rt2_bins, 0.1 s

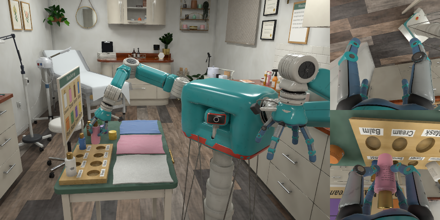R 499 -410 949, 35 -22 -91, 92 25 30, 38, tips 0 -24 122, 25 0 122, 0 27 122, -26 0 123. L 374 443 1136, 0 -1 -100, 0 -100 1, 126, tips 0 73 123, 73 0 123, 0 -73 123, -73 0 123. Base. Camera 1033 704 1426, -64 -72 -29, -75 66 2

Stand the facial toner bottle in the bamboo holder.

0 139 140 127 128 128 128 207 128 128 128 128 128 128 128 128 128 128 128 128 128 128 128 128 128 128 0 128 128 128 128 128 128 128 128 128 128 128 128 128 128 128
